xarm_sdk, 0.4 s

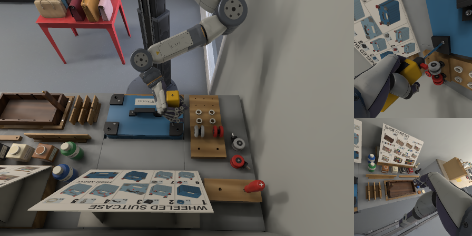R 445 67 466, 0 0 -100, 100 0 0, 96, tips 15 -12 123, 21 106 124, 4 106 125, -13 107 122, -28 104 102. L 336 573 167, -47 78 -41, -86 -31 41, 12, tips 16 -32 122, 25 -79 126, 5 -39 103, -9 -30 90, -20 -35 101. Base. Camera 618 762 723, -38 -30 -87, -63 78 1
right.set_servo_cartesian([445.4, 66.6, 465.9, 180.0, -0.1, 90.0])
right.set_gripper_position(850)
right.move_thumb(14.9, -12.0, 123.1)
right.move_index(21.1, 105.6, 124.2)
right.move_middle(3.9, 106.3, 125.3)
right.move_ring(-12.6, 106.7, 121.6)
right.move_little(-28.2, 104.3, 102.2)
left.set_servo_cartesian([335.9, 573.4, 167.4, 134.6, 54.7, -110.1])
left.set_gripper_position(104)
left.move_thumb(15.9, -32.2, 122.0)
left.move_index(25.4, -78.8, 125.6)
left.move_middle(5.2, -39.1, 102.7)
left.move_ring(-9.0, -30.4, 90.5)
left.move_little(-20.1, -35.1, 101.4)
base.move(0.0, 0.0, 0.0)

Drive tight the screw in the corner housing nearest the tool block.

right.set_servo_cartesian([446.1, 67.7, 465.6, 180.0, 0.0, 90.0])
left.set_servo_cartesian([334.1, 572.6, 171.1, 135.1, 54.6, -108.6])
left.set_gripper_position(4)
left.move_thumb(17.8, -67.0, 109.5)
left.move_index(24.0, -64.3, 124.8)
left.move_middle(5.1, -31.6, 94.9)
left.move_ring(-8.2, -23.8, 79.7)
left.move_little(-17.7, -35.8, 101.0)
base.move(0.1, -0.2, 0.0)
